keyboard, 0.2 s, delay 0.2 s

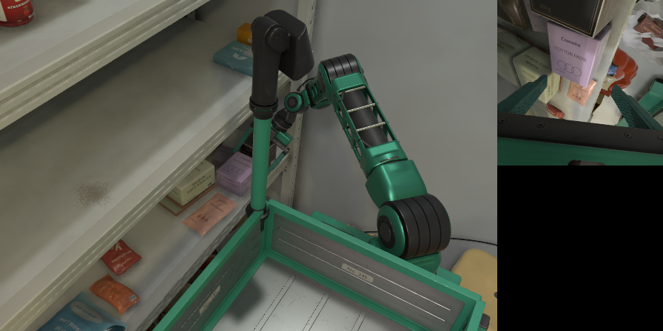R 32 1210 1325, -55 80 -21, 76 39 -52, 128. Camera 1343, 1 68 73, 100 -2 0

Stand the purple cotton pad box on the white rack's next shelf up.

> a14 f13 w6 k3 l1
